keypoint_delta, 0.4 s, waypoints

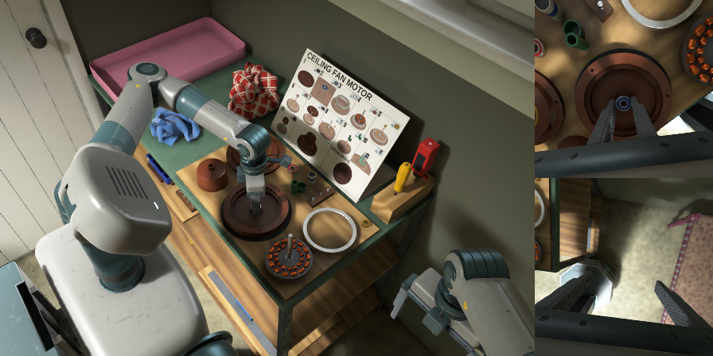R 297 830 302, 0 100 0, 62 0 -79, 128. L -35 1032 767, 0 100 0, 9 0 -100, 30. Base. Camera 1075, 0 76 64, 100 0 0

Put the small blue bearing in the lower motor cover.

R500500500500500500500500500 L500503500500499490499499510 B500500500
